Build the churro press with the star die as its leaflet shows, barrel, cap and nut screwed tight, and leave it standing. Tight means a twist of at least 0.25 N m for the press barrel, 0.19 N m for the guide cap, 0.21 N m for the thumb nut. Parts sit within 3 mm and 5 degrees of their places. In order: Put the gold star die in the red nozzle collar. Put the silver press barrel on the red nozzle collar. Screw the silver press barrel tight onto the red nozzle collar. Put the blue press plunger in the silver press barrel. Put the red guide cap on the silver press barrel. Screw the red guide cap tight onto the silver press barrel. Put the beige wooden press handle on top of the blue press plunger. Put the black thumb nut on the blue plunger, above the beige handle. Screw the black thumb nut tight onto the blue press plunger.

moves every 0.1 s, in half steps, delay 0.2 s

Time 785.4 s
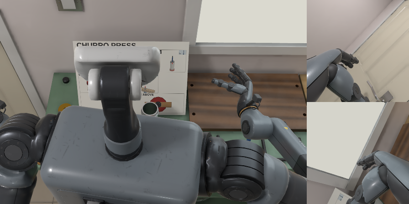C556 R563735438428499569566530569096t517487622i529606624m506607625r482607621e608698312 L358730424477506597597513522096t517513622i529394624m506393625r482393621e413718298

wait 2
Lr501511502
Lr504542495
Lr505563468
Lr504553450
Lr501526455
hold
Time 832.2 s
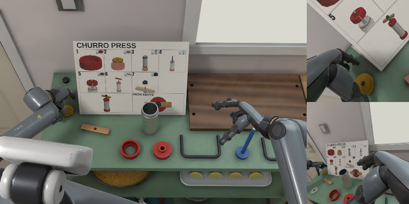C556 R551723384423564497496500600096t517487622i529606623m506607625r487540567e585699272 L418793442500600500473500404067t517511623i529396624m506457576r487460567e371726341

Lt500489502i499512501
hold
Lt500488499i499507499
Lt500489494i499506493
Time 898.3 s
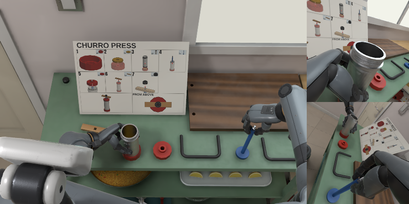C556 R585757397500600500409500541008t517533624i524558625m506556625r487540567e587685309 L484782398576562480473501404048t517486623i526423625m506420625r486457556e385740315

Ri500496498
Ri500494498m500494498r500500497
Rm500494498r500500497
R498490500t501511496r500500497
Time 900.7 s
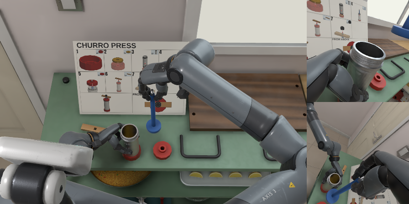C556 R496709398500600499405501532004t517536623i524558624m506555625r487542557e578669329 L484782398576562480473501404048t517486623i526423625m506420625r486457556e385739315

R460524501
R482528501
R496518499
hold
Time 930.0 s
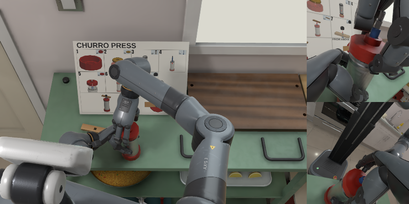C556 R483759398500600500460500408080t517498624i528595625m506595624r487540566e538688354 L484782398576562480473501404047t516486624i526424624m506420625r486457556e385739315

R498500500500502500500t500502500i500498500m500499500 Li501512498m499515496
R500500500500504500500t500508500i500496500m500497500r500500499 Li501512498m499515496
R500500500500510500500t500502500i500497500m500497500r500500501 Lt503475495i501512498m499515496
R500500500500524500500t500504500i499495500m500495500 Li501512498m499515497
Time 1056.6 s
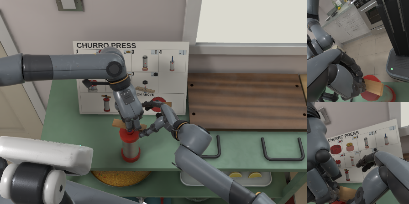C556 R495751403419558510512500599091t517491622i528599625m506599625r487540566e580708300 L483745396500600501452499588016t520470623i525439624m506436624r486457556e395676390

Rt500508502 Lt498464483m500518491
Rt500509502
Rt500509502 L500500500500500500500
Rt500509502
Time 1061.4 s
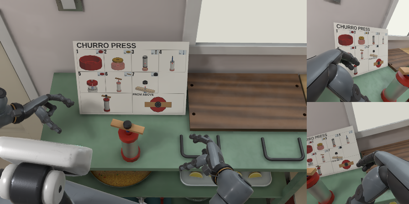C556 R530752374430565530539500592092t517493624i529601625m506601625r487540566e581698255 L429751406575564483478500403088t517506623i528401625m506401625r487460567e344665338

hold
hold
hold
hold
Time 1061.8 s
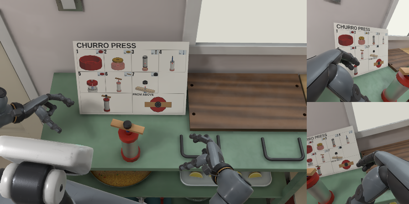C556 R530752374430565530539500592092t517493624i529601625m506601625r487540566e581698255 L429751406575564482478499403088t517506623i528401625m506401625r487460567e344665338

hold
hold
hold
hold
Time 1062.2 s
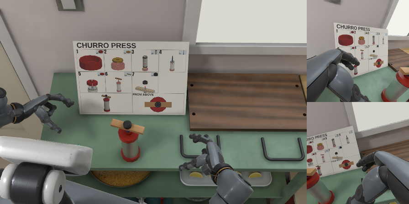C556 R530752374430565530539500592092t517493624i529601625m506601625r487540566e581698255 L429751406575564482477499403088t517506623i528401625m506401625r487460567e344665338

hold
hold
hold
hold
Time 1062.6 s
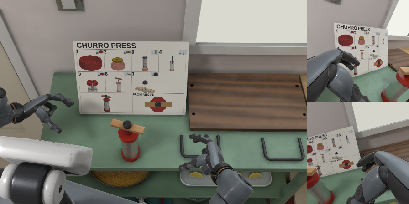C556 R530752374430565530539500592092t517493624i529601625m506601625r487540566e581698255 L429751406575564482477499403088t517506623i528401625m506401625r487460567e344665338

done
